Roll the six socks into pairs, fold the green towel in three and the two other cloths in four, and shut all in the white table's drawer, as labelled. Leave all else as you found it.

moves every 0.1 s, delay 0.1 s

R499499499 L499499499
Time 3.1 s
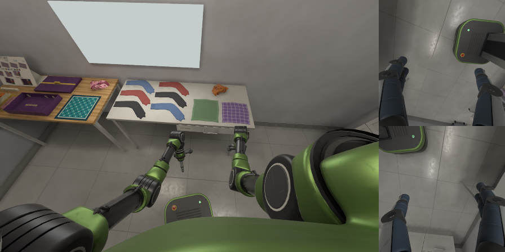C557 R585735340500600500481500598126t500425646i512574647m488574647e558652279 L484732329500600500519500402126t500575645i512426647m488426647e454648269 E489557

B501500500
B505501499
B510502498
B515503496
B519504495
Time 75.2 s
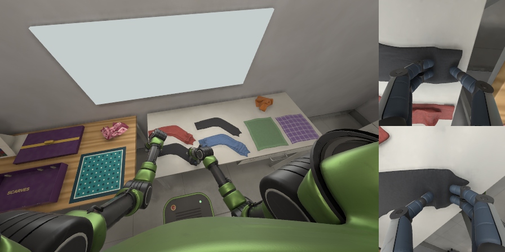C557 R507732330499600500583500444029t500476645i512522646m488522646e557654244 L436732345500600500402500481028t500523645i512478646m488478646e446650266 E489557

Rt500504500i500496500m500496500 Lt500496500i500504500m500505500
Rt500504500i500496500m500496500 Lt500496500i500504500m500505500
Rt500504500i500496500m500496500 Lt500496500i500504500m500505500
Rt500504500i500496500m500496500 Lt500496500i500504500m500505500
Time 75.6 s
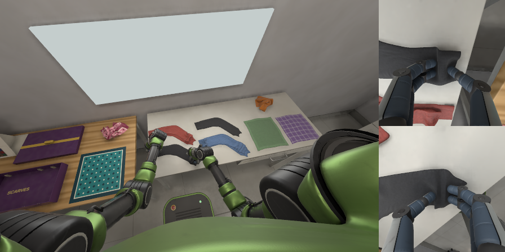C557 R507732330499600500583501444021t500480645i512518646m488518646e557654244 L436732345500600500402500481020t500519645i512482646m488482647e446650266 E489557

Rt500504500i500496500m500496500 Lt500496500i500504500m500505500
Rt500505500i500496500m500496500 Lt500496501i500504501m500505500
Rt500505500i500496500m500496500 Lt500496501i500504501m500505500
Rt500505500i500496500m500496500 Lt500496500i500505500m500506500
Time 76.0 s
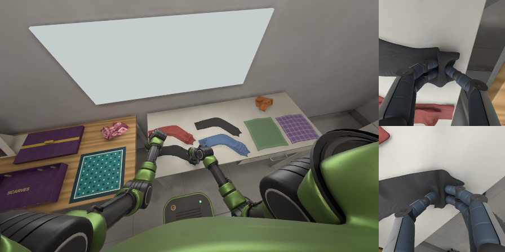C557 R507731330499600500583501444014t500483646i512514646m488514646e557654244 L436732345500600500402500481012t500515645i512485647m488486647e446650266 E489557

Rt500505500i500496500m500496500 Lt500495500i500506500m500506500
Rt500505500i500496501m500496501 Lt500495500i500506500m500506500
Rt500506499i500496500m500496500 Lt500495500i500506499m500506499
Rt500500499i500495500m500495500 Lt500495500i500506499m500507499
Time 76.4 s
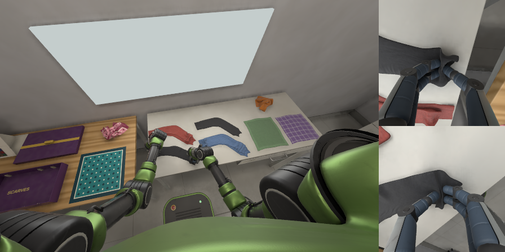C557 R507731330499600500583501444005t500487646i512510647m488509647e557654244 L436731345500600500402500481002t500509646i512490647m488490648e446650266 E489557

Ri500495500m500494500 Lt500494500i500507499m500507499
Ri500495500m500494500 Lt500499499m500502499
Ri500495500m500494500 Lt500499499i500507499
Rt500501500i500494500m500495500 Li500508499
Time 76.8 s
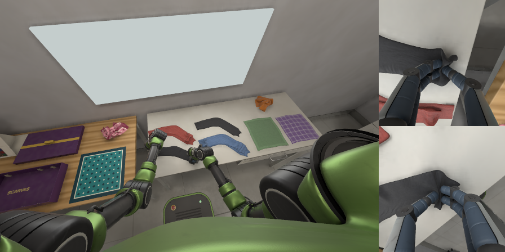C557 R507731330499600500583501444003t500484646i512505647m488504647e557654245 L436731345500600500402500481000t500509646i512493648m488491648e446650266 E489557

Rt500506498i500496498m500496498 Lt500488495i500508496m500510496
Rt500516493i500489494m500489494 Lt500479490i500515492m500517493
Rt500525487i500483490m500482489 Lt500473484i500520488m500522489
Rt500527486i500482490m500481489
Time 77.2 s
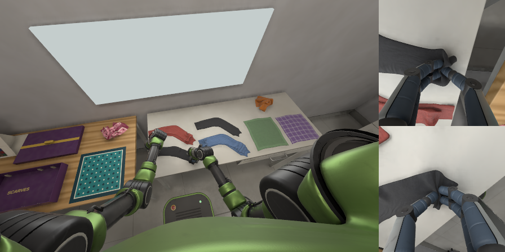C557 R507732330499600500583501444000t500485645i512502646m488502646e557654244 L436731345500600500402500481000t500507645i512494647m488493647e446650266 E489557

Rt500526487
hold
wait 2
R500494500 L499495500
R500487502 L499488502
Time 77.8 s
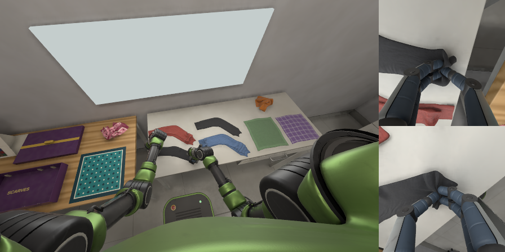C557 R507732330499600500583501444000t500487644i512501646m488502646e557654244 L436731345500600500402500481000t500506645i512494647m488494646e446650266 E489557

R500478505 L499478505
R499472506 L499471506
R499468507 L498468507
R498467508 L498467508
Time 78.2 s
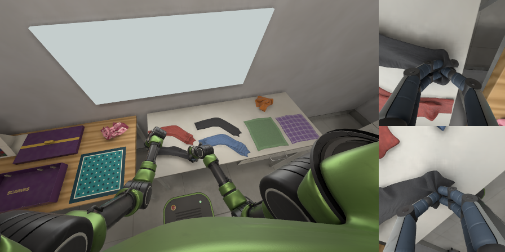C557 R507726331499600500583500444000t500487644i512501646m488501646e557654244 L436726346500600500402500481000t500506645i512494647m488494646e446650265 E489557

R498467509 L498467509
R498467510 L498467510
R499467510 L498467510
R500467510 L499467511
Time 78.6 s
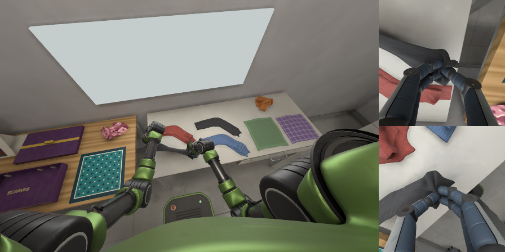C557 R506715334499600500583501444000t500487644i512501646m488501646e557655246 L435715349500600500402500481000t500506645i512494647m488494646e446650267 E489557

R500467510 L499467511501500500500
R500467511 L500468511
R501468512 L500468511502500500500
R502469512 L501468512502500501500
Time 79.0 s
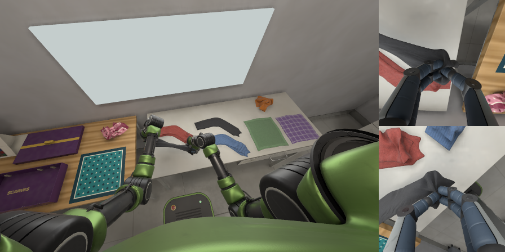C557 R506703338499600500583501444000t500487644i512501646m488501646e554655250 L435703354500600501402500481000t500506645i512494647m488494646e446649270 E489557

R502469513 L501468512502500501500
R502469512 L502470512502500501500
R502474510 L502475510502500500500
R501481508 L501481508502500500500
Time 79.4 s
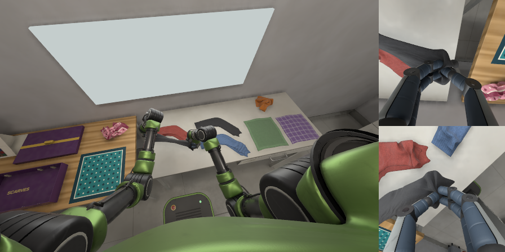C557 R506694342499600500583501444000t500487644i512501646m488501646e553655253 L435694357499600503402500481000t500506645i512494647m488494646e446647273 E489557

R501489504 L501489504
hold
hold
hold
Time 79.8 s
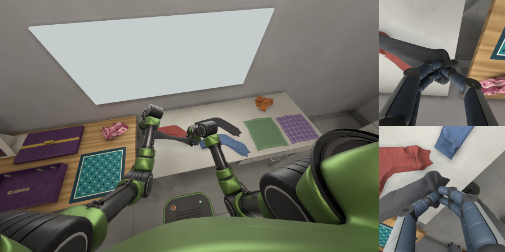C557 R507689344499600500583500444000t500487644i512501646m488501646e552655256 L436689360499600505402500481000t500506645i512494647m488494646e447647275 E489557

hold
R500500499 B502497500
B505491500
B509481500
B513471500
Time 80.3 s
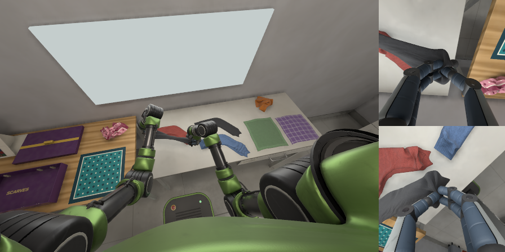C557 R507689345500600500583500444000t500487644i512501646m488501646e553655257 L436689360499600505402500481000t500506645i512494647m488494646e448647276 E489557

B518461500
L504499501 B522453501
B525446501
B527441501
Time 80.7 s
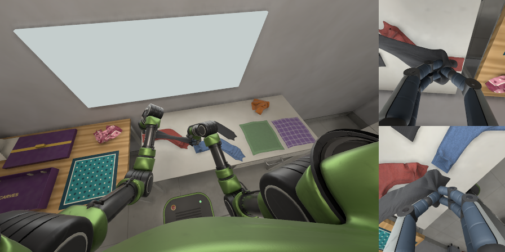C557 R507689345500600500583500444000t500487644i512501646m488501646e555655259 L436689360499600505402500481000t500506645i512494647m488494646e450646278 E489557

B528438500
B529436500
B530435501
B530437501
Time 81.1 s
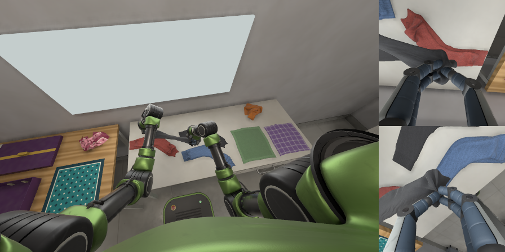C557 R507689345500600500583500444000t500487644i512501646m488501646e555655259 L435689360499600505402500481000t500506645i512494647m488494646e450647277 E489557

B528440501
B525445500
B522451500
B519460500
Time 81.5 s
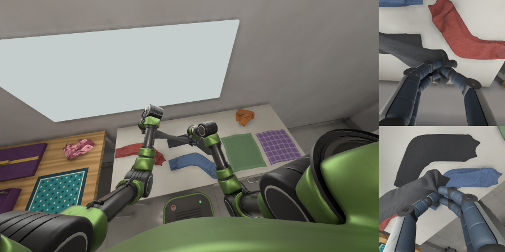C557 R506689344499600500583500444000t500487644i512501646m488501646e551655256 L435690359499600505402500481000t500506645i512494647m488494646e446646274 E489557

B515468500
B510478500
B505488500
hold
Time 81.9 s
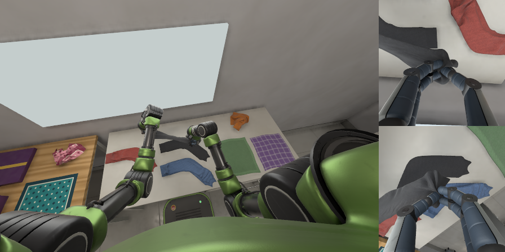C557 R506689344499600500583501444000t500487644i512501646m488501646e551655255 L435689359499600505402500481000t500506645i512494647m488494646e445647274 E489557

hold
hold
hold
hold
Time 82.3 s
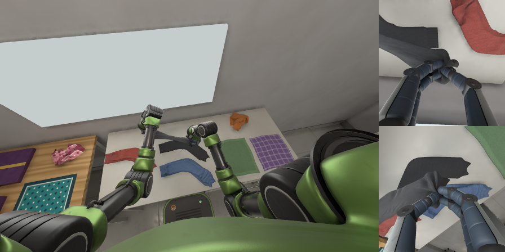C557 R507689345500600500583500445000t500487644i512501646m488501646e552655257 L436689360499600505402500481000t500506645i512494647m488494646e447647275 E489557

hold
hold
hold
hold
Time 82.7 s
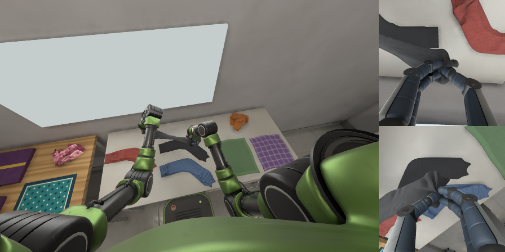C557 R507689344499600500583500444000t500487644i512501646m488501646e551655256 L435689360499600505402500481000t500506645i512494647m488494646e446646275 E489557

R502499502 L503499502
R505499507 L507499507
R509500513 L513499512
R512500516 L516500515499501500500
